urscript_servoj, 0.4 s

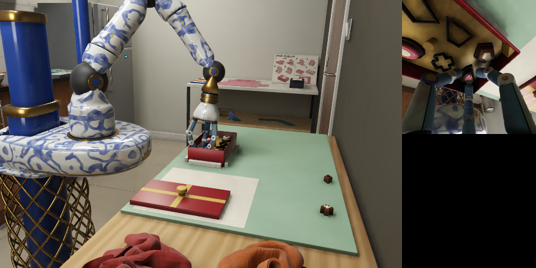R joints -56 32 -32 120 16 43 101, 379 150 65, -10 -16 -98, 6 -99 16, 31, tips 0 -23 147, 20 11 147, -21 12 147. Torso joints 506. Base. Camera 673 -863 424, -27 92 -29, 96 29 2
servoj([-0.9712, 0.5570, -0.5558, 2.0937, 0.2711, 0.7469, 1.7611])
rq_move(200)
set_thumb([0.000, -0.023, 0.147])
set_index([0.020, 0.011, 0.147])
set_middle([-0.021, 0.012, 0.147])
set_torso([0.506])
set_base([0.000, 0.000, 0.0000])

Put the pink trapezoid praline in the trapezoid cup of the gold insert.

servoj([-1.0161, 0.5089, -0.5688, 2.0729, 0.2312, 0.8078, 1.7806])
rq_move(199)
set_index([0.021, 0.012, 0.147])
